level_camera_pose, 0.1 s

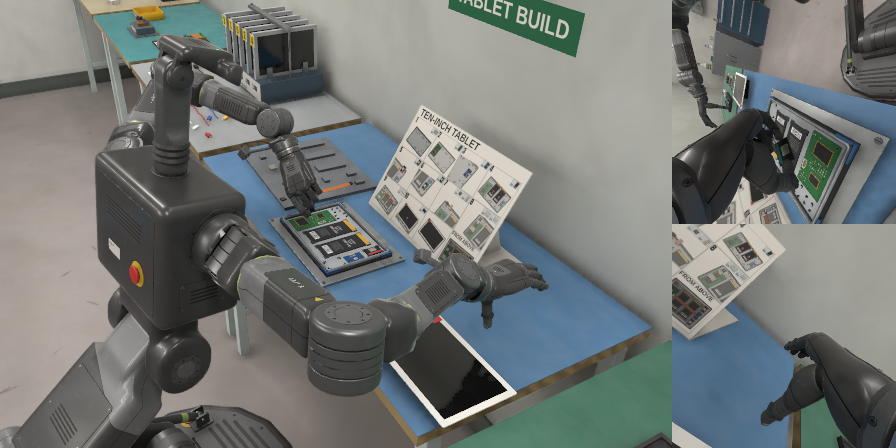R 332 773 922, 37 91 20, 72 -42 55, 96, tips 15 -12 123, 21 106 124, 4 106 125, -13 107 122, -28 104 102. L -57 807 1306, 45 88 13, -9 -11 99, 21, tips 17 -22 107, 17 -70 108, 6 -45 64, -10 -41 58, -21 -41 53. Base. Camera 878, 0 55 84, 100 -1 0
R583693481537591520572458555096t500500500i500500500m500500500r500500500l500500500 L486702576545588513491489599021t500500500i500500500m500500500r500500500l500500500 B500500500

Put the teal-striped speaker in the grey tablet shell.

L489702569544589508508487599005t500497499i501505498m500501501l501500500
